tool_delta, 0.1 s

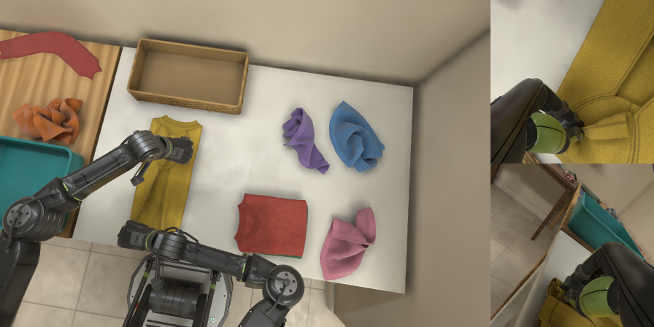R -352 872 -68, -33 94 5, -93 -33 15, 0, tips 13 44 123, 22 51 126, 3 52 127, -13 47 122, -28 49 110. L -230 865 216, -31 83 46, -84 -47 29, 0, tips 16 -41 125, 21 -52 126, 5 -49 125, -13 -47 122, -27 -49 109. Base. Camera 897, 0 98 19, 100 0 0

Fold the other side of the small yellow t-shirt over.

R500499500t509542471i496472484m502485491r500501500l500500500 L500499500t506454469i497528485m500512493r500499500l500499500
